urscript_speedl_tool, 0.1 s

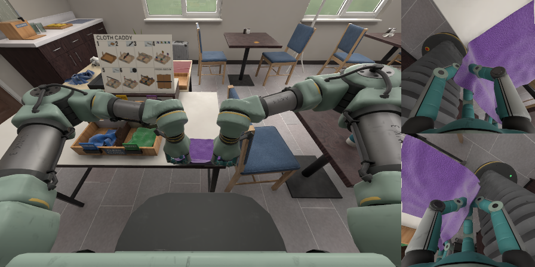R 84 461 265, 0 100 3, -7 3 -100, 0, tips 0 -9 144, 5 4 143, -5 3 142. L -79 473 280, 0 100 3, 7 -3 100, 0, tips 0 9 144, 5 -4 143, -6 -4 143. Base. Head 0 48. Camera 537, 0 75 67, 100 0 0

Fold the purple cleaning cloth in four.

speedl(in_tool([-0.005, -0.050, -0.016, -0.09, 0.01, -0.02]), a=5) # right
rq_move(242) # right
set_thumb([0.000, 0.000, 0.000]) # right
set_index([0.000, 0.000, 0.000]) # right
set_middle([0.000, 0.000, 0.000]) # right
speedl(in_tool([0.005, 0.036, -0.006, 0.09, 0.04, -0.03]), a=5) # left
rq_move(240) # left
set_thumb([0.000, 0.000, 0.000]) # left
set_index([0.000, 0.000, 0.000]) # left
set_middle([0.000, 0.000, 0.000]) # left
set_base([0.000, 0.000, 0.00])
set_head([0.00, 0.00])
